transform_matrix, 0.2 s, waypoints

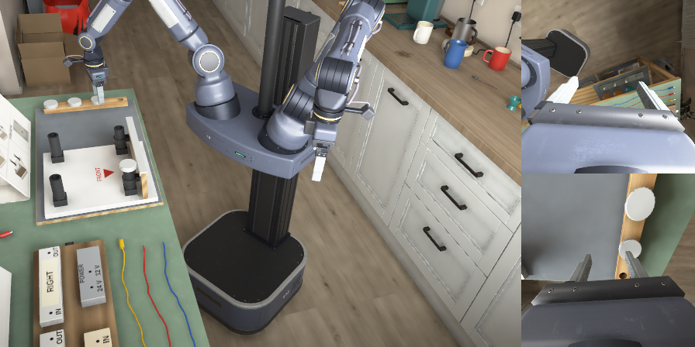R 261 -543 926, 0 0 -100, -41 -91 0, 62. L 356 416 1196, 0 0 -100, 87 50 0, 110. Base. Camera 1200 805 1879, -65 -42 -63, -60 79 9
right matrix: 0.913 -0.408 -0.005 0.261 -0.408 -0.913 0.004 -0.543 -0.006 -0.001 -1.000 0.926; gripper: 0.062
left matrix: -0.498 0.867 0.001 0.356 0.867 0.498 -0.004 0.416 -0.004 -0.001 -1.000 1.196; gripper: 0.110
base: 0.000 0.000 0.000

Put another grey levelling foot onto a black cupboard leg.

right matrix: 0.973 -0.233 -0.003 0.242 -0.233 -0.973 0.000 -0.579 -0.002 0.001 -1.000 0.914
left matrix: -0.498 0.867 0.001 0.356 0.867 0.498 -0.003 0.416 -0.003 -0.001 -1.000 1.196
